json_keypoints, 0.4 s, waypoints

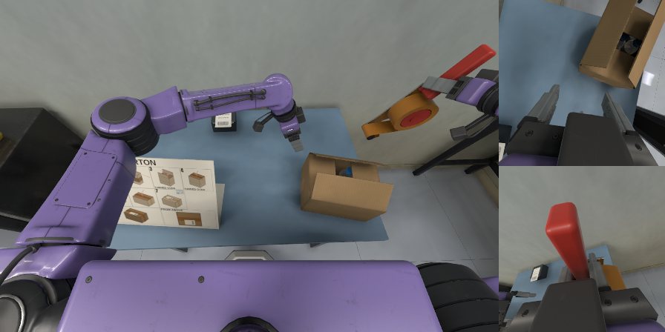R 553 -493 432, 89 19 -41, 7 -95 -29, 26. L 517 -158 255, 3 -43 -90, -100 -7 0, 80. Base. Head 0 60. Camera 117 -2 757, 50 0 -87, 0 -100 0
{"right": {"points": [446.3, -515.8, 481.4, 551.3, -470.4, 438.3, 554.6, -514.7, 424.8]}, "left": {"points": [513.3, -106.5, 362.8, 467.2, -162.1, 254.8, 566.6, -154.8, 254.6]}, "base": [0.0, 0.0, 0.000], "head": [0.000, 1.050]}

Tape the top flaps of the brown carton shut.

{"right": {"points": [445.7, -514.2, 482.8, 551.3, -475.9, 437.8, 553.6, -506.4, 428.6]}, "left": {"points": [513.0, -105.1, 363.2, 467.0, -160.9, 255.2, 566.4, -153.6, 255.1]}, "base": [-19.8, 1.7, -0.175]}
